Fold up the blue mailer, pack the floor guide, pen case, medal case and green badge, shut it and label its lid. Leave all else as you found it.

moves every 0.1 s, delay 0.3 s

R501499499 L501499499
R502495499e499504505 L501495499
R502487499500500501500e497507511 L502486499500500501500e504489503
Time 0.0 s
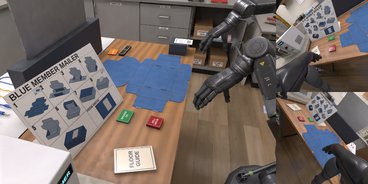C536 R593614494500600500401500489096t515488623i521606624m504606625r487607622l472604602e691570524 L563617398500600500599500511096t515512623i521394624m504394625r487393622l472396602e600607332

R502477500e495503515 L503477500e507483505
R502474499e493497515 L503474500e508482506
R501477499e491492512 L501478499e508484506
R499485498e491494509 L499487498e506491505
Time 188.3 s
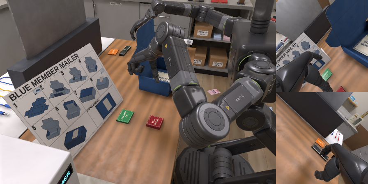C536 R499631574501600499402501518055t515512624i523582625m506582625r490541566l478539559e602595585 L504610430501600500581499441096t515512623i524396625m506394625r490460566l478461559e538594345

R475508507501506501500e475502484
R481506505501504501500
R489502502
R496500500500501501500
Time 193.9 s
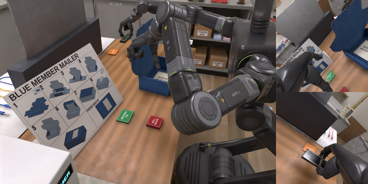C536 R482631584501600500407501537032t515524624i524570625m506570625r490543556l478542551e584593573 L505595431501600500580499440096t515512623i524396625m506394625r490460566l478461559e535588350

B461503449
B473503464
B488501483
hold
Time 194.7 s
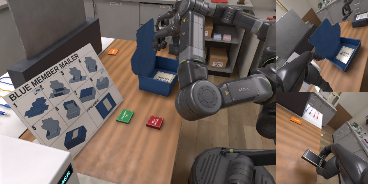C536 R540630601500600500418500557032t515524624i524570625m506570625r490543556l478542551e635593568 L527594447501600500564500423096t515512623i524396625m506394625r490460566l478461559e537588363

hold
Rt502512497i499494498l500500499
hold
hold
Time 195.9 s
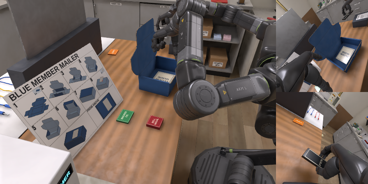C536 R542627595500600500417500556032t516524624i524570625m506570625r490543556l478542551e639592570 L527595448501600500564499423096t515512623i524396625m506394625r490460566l478461559e537588362

R521499444499498499500
R521499444499497499500t500512497i499494499
R520499444499497499500
R514499443500497500500
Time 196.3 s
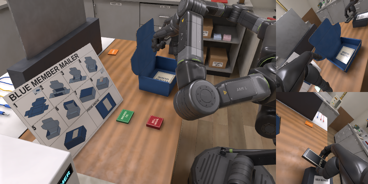C536 R549626573499600501416499553032t516524624i524570625m506570625r490543556l478542551e647592573 L527595448501600500564499423096t515512623i524396625m506394625r490460566l478461559e537588362

R506500441500497500500
R494500442e467495490
R484501444499498499500e458493485
R477500446499497499500e453493480
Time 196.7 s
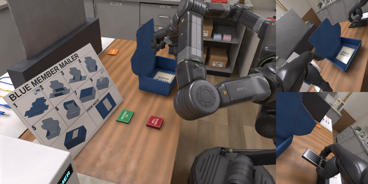C536 R556626551500600500414499550032t516524624i523570625m506570625r490543556l478542551e649592573 L527595448501600500564499423096t515512623i524396625m506394625r490460566l478461559e537588362

R474501447e452496476
R473500448500497500500e452497472
R474500449e455497470
R475500450500497501500e458498468
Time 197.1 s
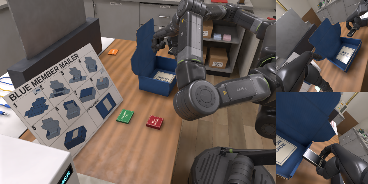C536 R551627529500600500412500547032t516524624i523570625m506570625r490543556l478542551e633590568 L527595448501600500564499423096t515512623i524396625m506394625r490460566l478461559e537588363

R475500452t500511498e462498467
R479501460500498501500e469497469
R484500468e477498475
R489499476500499500500
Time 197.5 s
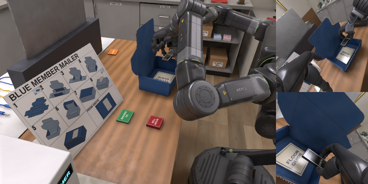C536 R539627508500600500410500544032t516524624i523570625m506570625r490543556l478542551e615588556 L527595447501600500564499423096t515512623i524396625m506394625r490460566l478461559e537588363

R492499482
R495499490500499501500
hold
hold
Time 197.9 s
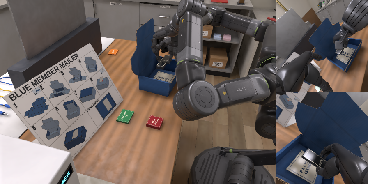C536 R532628494500600500410500543032t515523624i523570625m506570625r490543556l478542551e604588545 L527595447501600500564499423096t515512623i524396625m506394625r490460566l478461559e537588363

hold
hold
hold
hold
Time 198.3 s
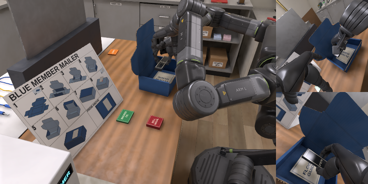C536 R530628491500600500409500542032t515523624i523570625m506570625r490543556l478542551e602588543 L527595447501600500564499423096t515512623i524396625m506394625r490460566l478461559e537588363

R502498501
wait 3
R498515502
R495530503500501500500
R494539504
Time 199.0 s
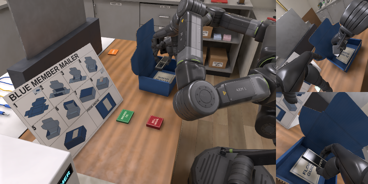C536 R530628492500600500409500542032t515523624i523570625m506570625r490543556l478542551e603588543 L527595447501600500564499423096t515512623i524396625m506394625r490460566l478461559e537588363

R494535504
R496529503e499514499
R497522502
R498515502
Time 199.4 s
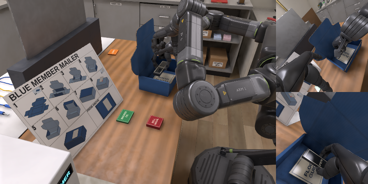C536 R528638493500600500410500543032t515523624i523570625m506570625r490543556l478542551e602593543 L527595447501600500564499423096t515512623i524396625m506394625r490460566l478461559e537588363

R499511501
R500506501
hold
hold
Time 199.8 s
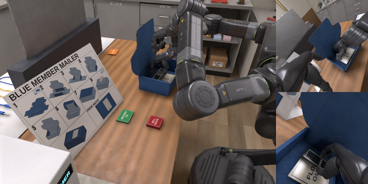C536 R526648494500600500410500543032t515523624i523570625m506570625r490543556l478542551e602598543 L527595447501600500564499423096t515512623i524396625m506394625r490460566l478461559e537588363

hold
Rt500506499i500497500m500497499 L499511491500508500500t500492502i500505501m500506500
R502497500t500499500i500499500m500499500 L496523480500517500500i500511501m500511500
R502496499i500501500m500501500 L493533470500523500500i500509500m500511500
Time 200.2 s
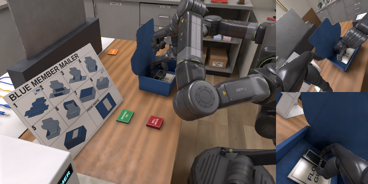C536 R526650494500600500410500543032t515523624i523570625m506570625r490543556l478542551e602600543 L527595447501600500564499423096t515512623i524396625m506394625r490460566l478461559e537588363

R502495499t500499500i500502500m500502500 L492535467501526500500m500505500
R502493500t500499500i500503500m500503500 L492537468500527500500t500499500m500503500
R503489501t500498500i500503500m500503500 L491537468500528501500t500501500
R504482500t500493500i500506500m500507500r500500503l500499503 L492538469500528501500t499500500i500501500m500503500r500500499
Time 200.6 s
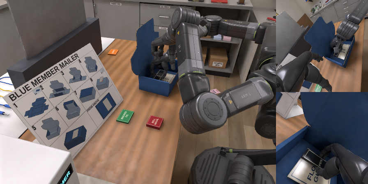C536 R526649494500600500410500543034t515521624i523570625m506570625r490543556l478542551e602599543 L525603441501600500548499412084t515505625i523407627m506404625r490460566l478461559e542594353

R506474498r500499504 L491538467500528500500t500503499i501500500m500501500r500499500
R508465497i500504500r500498507l501498506e500480499 L492536468500527500500t500498499i501500500
R511460499l501499503e502477501 L492534469500526500500i500499500m500499500
R519466510500498500500r500500503e513481515 L494529475500522501500t500496500
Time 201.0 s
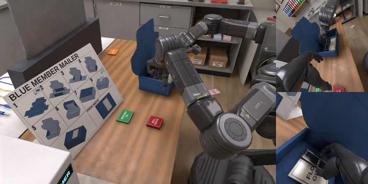C536 R527646493500600500410500543041t515519624i523575625m506575625r490543556l478541551e602598543 L521618428500600500512500401082t515504625i523407625m506407625r490460566l478461559e552599339

R529478524500496499500r500500502l500500502 L496524480500518500500i499501500m500501500
R539481538500495499500r500500502 L497518485500514500500t500498500i499500500m500499500
R545479543499494500500 L498512489500511501500i500500499m500499500
R549478545499493500500r500500502l500500502e555495542 L499507494i500499500m500499500
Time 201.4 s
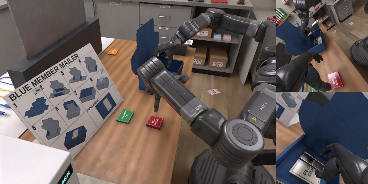C536 R531632493499600500409499542049t515515624i523579625m506579625r490541563l478540556e604590545 L517632415500600500478500403080t515502624i524407626m506407625r490459566l478461559e557600335

R549478545500493500500e559493537
R549478545500493499500l501500501
R548478544500493499500 L501499500i500501500
R547479544500493499500
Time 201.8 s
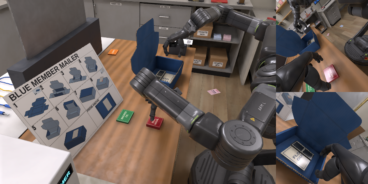C536 R548624509499600500406499534050t515514624i523579625m506579625r490541565l478539558e622588562 L516638411500600501463501407078t515500624i523407625m506406625r490459566l478461559e557601335

R545480542500494500500r500499500
R538483535500495500500
R531487528500496499500
R523490521500496499500
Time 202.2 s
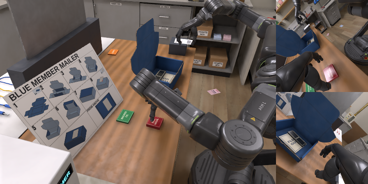C536 R567616527500600500403500525050t515514624i523579625m506579625r490541566l479539559e648587573 L516639410500600500463500407078t515500624i523407625m506406625r490459566l478461559e557601335

R517492516
R509495509500499500500
hold
hold
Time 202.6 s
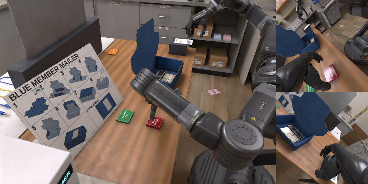C536 R580610538500600500402500519050t515514624i523579625m506579625r490540566l479539559e667588575 L516639410500600500463500407078t515500624i523407625m506406625r490459566l478461559e557601335

hold
R501499500
L501505500
L501517500500499500500
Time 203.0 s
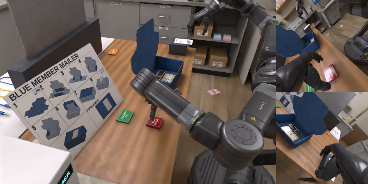C536 R582609541500600500402500518050t515514624i523579625m506579625r490540566l479539559e670589575 L516639410500600500463500407078t515500624i523407625m506406625r490459566l478461559e557601335

L501527500
L501529500
L501524500500499500500
L501518500
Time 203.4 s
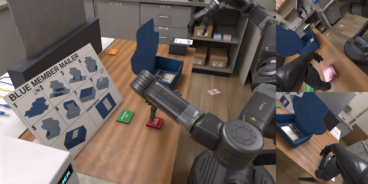C536 R582609541500600500402500518050t515514624i523579625m506579625r490540566l479539559e670589575 L516641411500600500463500407078t515500624i523407625m506406625r490459566l478461559e557601335

L501510500
hold
L501500501
hold
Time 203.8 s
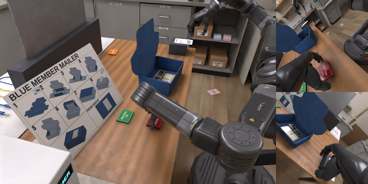C536 R582609541500600500402500518050t515514624i523579625m506579625r490540566l479539559e670589575 L516652410500600500465500407078t515500624i523407625m506406625r490459566l478461559e558602335

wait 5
L500498501
hold
hold
L501499500
Lt500497500i500503500m500503500
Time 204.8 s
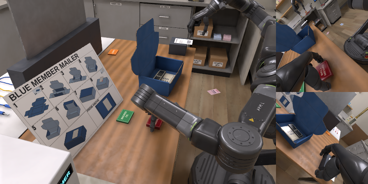C536 R582609541500600500402500518050t515514624i523579625m506579625r490540566l479539559e670589575 L516653411500600500465500406078t515500624i523407625m506406625r490459566l478461559e558603335

Lt500495500i500505500m500505500
Lt500495500i500505500m500505500
Lt500495500i500505500m500505500
Lt500495500i500505500m500505500
Lt500495500i500505500m500505500
Lt500495500i500505500m500505500
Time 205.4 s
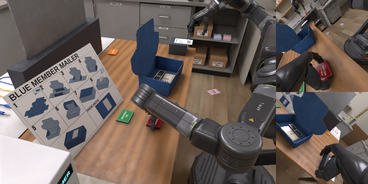C536 R582609541500600500402500518050t515514624i523579625m506579625r490540566l479539559e670589575 L516653411500600500465500406070t515496624i523412625m506411625r490459566l478461559e558603335

Lt500495500i500505500m500505500
Lt500496500i500505500m500505500
Lt499500500i501500500m500501500
Lt500495500i500501500m500501500r500500499
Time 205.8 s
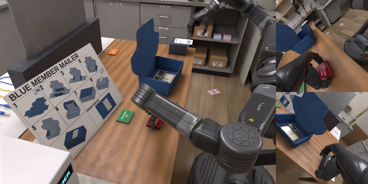C536 R582609541500600500402500518050t515514624i523579625m506579625r490540566l479539559e670589575 L516653411500600500465500406058t515490624i523418625m506417625r490459566l478461559e558603335

Lt501489499i500504499m500503499r500500497l501499498
Lt501485499i499506500m500506499
L501497500t501487499r500500497l501499497
L501494500t501486499i499508500m500508499r500500497
L501491500r500500497l500500498
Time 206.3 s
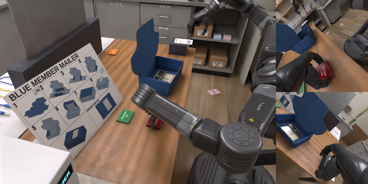C536 R582609541500600500402500518050t515514624i523579625m506579625r490540566l479539559e670589575 L516653411500600500465500406055t515489624i524419625m506419625r490459565l479461559e558603335

L500487500r500500497l500500498
L500483500r500500497l500500498
L501480500
L501485501r500499497l500499498
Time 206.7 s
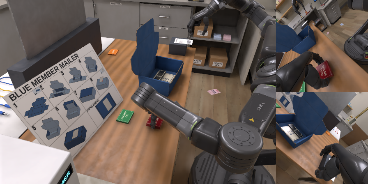C536 R582609541500600500402500518050t515514624i523579625m506579625r490540566l479539559e670589575 L516651411500600500465500406053t515488624i523420626m506419625r490459561l479460556e558602335

hold
hold
Li500507499r499499499l500499498
L501499500
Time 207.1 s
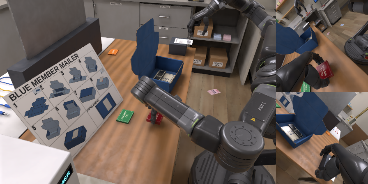C536 R582609541500600500402500518050t515514624i523579625m506579625r490540566l479539559e670589575 L516645411500600500465500406053t515488624i523420626m506420625r490459558l479460553e558601335

L501492500
L501481500
L502468504
L503458510e491494507
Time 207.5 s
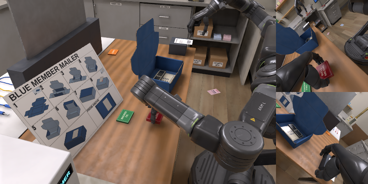C536 R582609541500600500402500518050t515514624i523579625m506579625r490540566l479539559e670589575 L516645411500600500465500406053t515488625i524420626m507420625r490458556l478458551e557601335

Re503497501 L507459522e486498513
L511470537500499500500e480503520
L516485549e476507526
L516494554500498500500e476507528
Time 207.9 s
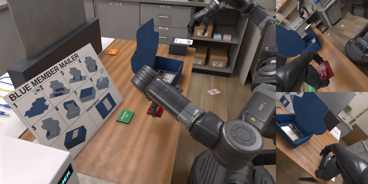C536 R582609540500600500402500518050t515514624i523579625m506579625r490540566l479539559e670589575 L516634412500600501465500406053t515488625i524420625m507420625r490458556l478458551e556600336

L517499555
L517500554500499500500
L517501553500499500500
L517500554
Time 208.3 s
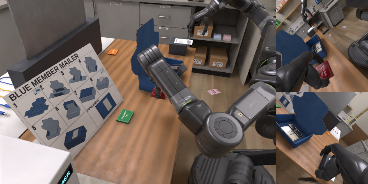C536 R582609541500600500402500518050t515514624i523579625m506579625r490540566l479539559e670588575 L521626430500600500466500406053t515488625i524420625m507420625r490458556l478458551e547602346

L517500554501498500500e480503540
L517500554e482501542
L516500552
L516499551501499501500
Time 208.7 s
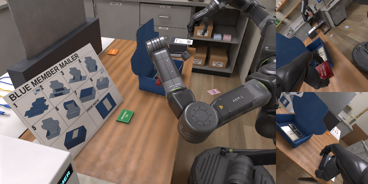C536 R582609541500600500402500518050t515514624i523579625m506579625r490540566l479539559e670588575 L528627451500600499467500405053t515488625i524420625m507420625r490458556l478458551e538605361

L515500545
L512500537500499501500
L509499529500499500500
L507499522
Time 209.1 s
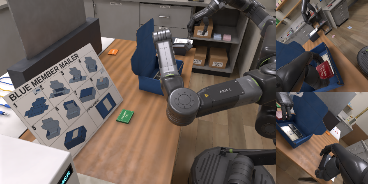C536 R582609541500600500402500518050t515514624i523579625m506579625r490540566l479539559e670588575 L535628473500600500469500405053t515488625i524420625m507420625r490458556l478458551e532606379

L505499514501499500500
hold
hold
hold
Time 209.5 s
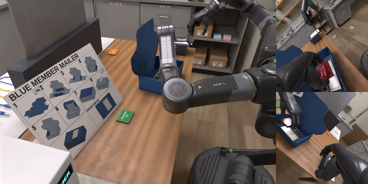C536 R582609541500600500402500518050t515514624i523579625m506579625r490540566l479539559e670588575 L539628486500600499470499405053t515488625i524420625m507420625r490458556l478458551e530606391

L501499499
hold
L500508499500502500500
L500523499500505500500
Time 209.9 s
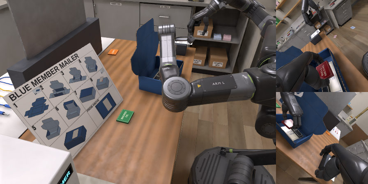C536 R582609541500600500402500518050t515514624i523579625m506579625r490540566l479539559e670588575 L539628488500600500471500404053t515488625i524420625m507420625r490458556l478458551e530606393

L500535499500506500500e503515497
L500536499500505500500
L499532499500503500500
L500525499
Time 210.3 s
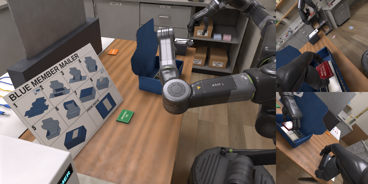C536 R583609541500600500402500518050t515514624i523579625m506579625r490540566l479539559e670588575 L539634488500600500467500406053t515488625i524420625m507420625r490458556l478458551e530608392

L500518499
L500513499
L500509499
hold
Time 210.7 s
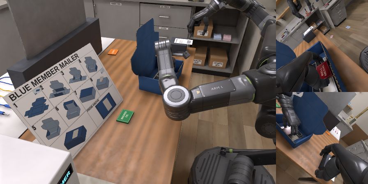C536 R582609541500600500402500518050t515514624i523579625m506579625r490540566l479539559e670588575 L539646488500600500463500407053t515488625i524420625m507420625r490458556l478458551e531614391

hold
hold
hold
hold
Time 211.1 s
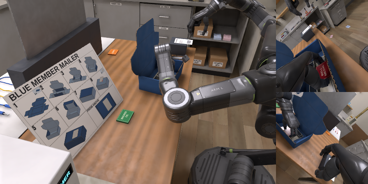C536 R582609541500600500402500518050t515514624i523579625m506579625r490540566l479539559e670588575 L539650488500600500463500407053t515488625i524420625m507420625r490458556l478458551e532616391

hold
L500499498
hold
Lt502486498i499507499r500499499
L501498499
hold
Lt500493500i500504500m500503500
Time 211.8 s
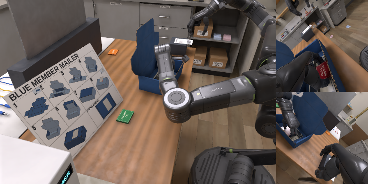C536 R582609541500600500402500518050t515514624i523579625m506579625r490540566l479539559e670588575 L539650488500600500463500407053t515488625i524420625m507420625r490458556l478458551e532616391

Lt499500500i501500500m500499500r500501500
L500497499t499501500i500499500
L500496499t500501500i500498500m500498500
L501494499t500502500i500498500m500498500
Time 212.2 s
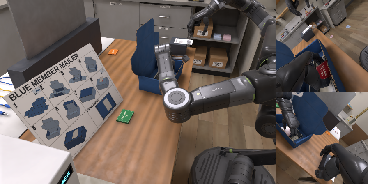C536 R582609541500600500402500518050t515514624i523579625m506579625r490540566l479539559e670588575 L539650488500600500463500407054t516489624i524420625m507419626r490457556l478458551e532616391

L501492499t500502500i500497500m500497500
L501486499t500507500i500492500m500492500r500502502l501502502
L501478499r500501506l501502505
L501469499t499504500r500501505l500501504
